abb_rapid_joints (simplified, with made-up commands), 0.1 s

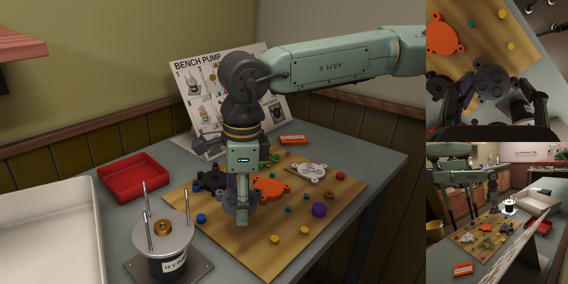R joints 41 107 -86 122 -73 85 12, 599 149 865, 0 0 -100, -93 36 0, 87. Torso joints 610. Base. Camera 200 349 1237, 83 -31 -47, -36 -93 -2
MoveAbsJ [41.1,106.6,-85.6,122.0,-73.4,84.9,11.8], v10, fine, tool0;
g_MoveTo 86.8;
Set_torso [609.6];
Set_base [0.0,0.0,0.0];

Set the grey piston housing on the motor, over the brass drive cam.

MoveAbsJ [39.8,109.3,-80.6,119.4,-68.7,88.5,38.5], v300, fine, tool0;
g_MoveTo 77.2;
